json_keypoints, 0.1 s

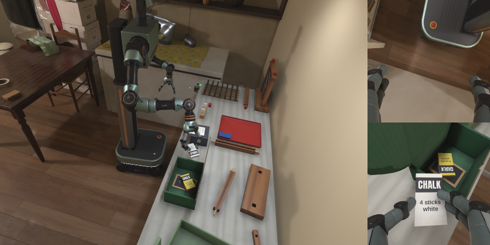R 474 -630 954, 19 -54 -82, -87 -47 11, 39, tips 0 -29 145, 12 21 145, -12 33 147. L 180 321 678, -9 -10 -99, -98 -18 11, 126, tips 0 75 145, 12 -74 147, -12 -74 147. Base. Camera 452 -1456 1831, -3 76 -65, 99 11 8
{"right": {"points": [451.4, -565.4, 1053.0, 500.2, -615.9, 951.4, 448.7, -643.8, 957.6], "thumb": [0.0, -29.1, 145.2], "index": [11.5, 21.0, 145.3], "middle": [-11.5, 32.7, 146.7]}, "left": {"points": [190.7, 333.0, 797.2, 108.3, 307.6, 686.3, 251.2, 333.6, 670.5], "thumb": [0.0, 75.1, 145.4], "index": [11.5, -74.1, 146.5], "middle": [-11.5, -74.1, 146.5]}, "base": [0.0, 0.0, 0.000]}

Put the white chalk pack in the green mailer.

{"right": {"points": [445.1, -619.2, 1052.1, 486.7, -673.7, 951.1, 448.0, -694.0, 955.7], "thumb": [0.0, -21.8, 143.1], "index": [11.5, 21.3, 145.4], "middle": [-11.5, 20.8, 144.6]}, "base": [0.1, 0.0, 0.000]}
